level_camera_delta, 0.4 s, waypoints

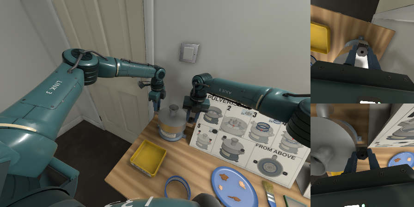R 187 405 407, 0 100 0, 96 0 -28, 28. L 10 406 503, 0 100 0, 44 0 90, 28. Base. Camera 564, 0 60 80, 100 0 0

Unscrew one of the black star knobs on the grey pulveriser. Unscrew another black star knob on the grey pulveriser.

R500499500501444500472 L500500500500444500472 B500500500
